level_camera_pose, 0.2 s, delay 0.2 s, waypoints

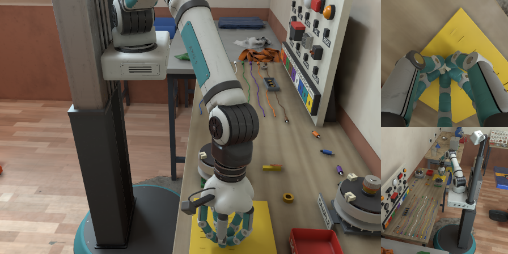R 68 534 459, -3 99 -12, 26 12 96, 10, tips 0 -14 146, 14 -4 146, 7 11 145, -7 11 145, -14 -4 146. Base. Camera 565, 0 51 86, 100 0 0
R517633365497599488526512596010t500500500i500500500m500500500r500500500l500500500 B500500500

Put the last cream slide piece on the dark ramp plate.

R517617380499599488514512598000t500512493i482504489m492487490r507486491l518505489
